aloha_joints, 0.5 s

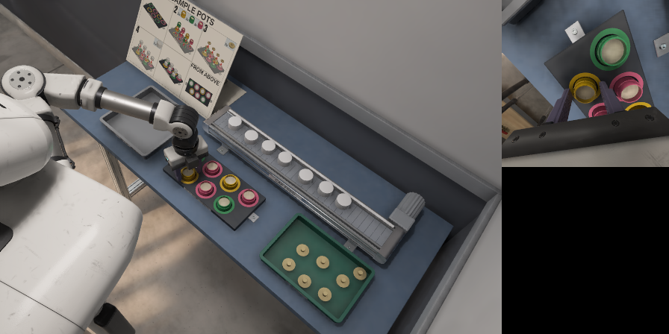R joints -59 105 91 135 80 80 50, 577 -50 33, 0 0 -100, 83 -56 -1, 50. Torso joints 625. Base. Camera 39 -418 1004, 54 18 -82, 42 -91 8
[-1.034, 1.825, 1.580, 2.348, 1.389, 1.391, 0.865, 0.46, 0.625, 0.000, 0.000, 0.000]

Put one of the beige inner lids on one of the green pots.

[-1.013, 1.865, 1.492, 2.341, 1.300, 1.427, 0.842, 0.22, 0.625, 0.000, 0.000, 0.000]
